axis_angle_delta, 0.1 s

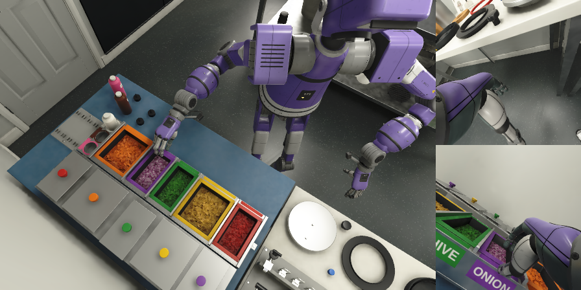R 203 -551 954, 48 -29 -83, 70 -44 56, 35, tips 15 19 125, 24 69 125, 6 69 125, -10 40 66. L 273 279 750, -25 0 -97, -97 1 25, 96, tips 15 12 123, 21 -106 124, 4 -106 125, -13 -107 122. Base. Camera 649 -369 1894, -45 3 -89, 1 100 3

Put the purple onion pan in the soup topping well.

right position: 0.2 0.0 0.6; gripper: 3.1; thumb: 0.0 0.5 -0.1; index: 0.0 0.0 0.0; middle: 0.0 0.0 0.0; ring: 0.0 0.0 0.0
left position: 0.0 0.0 0.0
base: 0.0 0.0 0.0
